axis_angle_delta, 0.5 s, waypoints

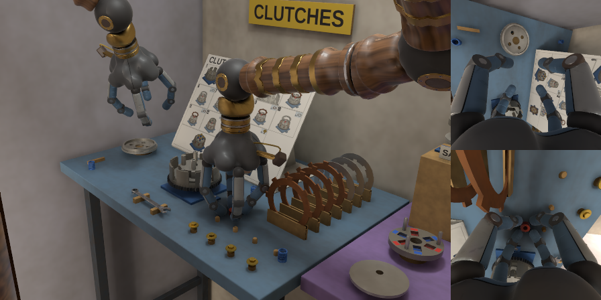R 597 67 838, 0 0 -100, -61 79 0, 29, tips 0 -24 179, 25 0 179, 0 25 179, -24 0 179. L 723 411 980, 46 11 -88, 69 58 43, 77, tips 0 48 179, 48 0 179, 0 -49 179, -49 0 179. Base. Camera -146 -354 1307, 80 48 -36, 52 -86 1

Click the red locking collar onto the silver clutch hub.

right position: 0.0 0.0 -0.1; gripper: 0.1; thumb: 0.0 1.5 -0.7; index: -2.0 0.0 -0.9; middle: 0.0 -2.1 -1.0; ring: 2.1 0.0 -1.0
left position: 0.0 0.0 0.0; gripper: 7.7; thumb: 0.0 0.0 0.0; index: 0.0 0.0 0.0; middle: 0.0 0.0 0.0; ring: 0.0 0.0 0.0
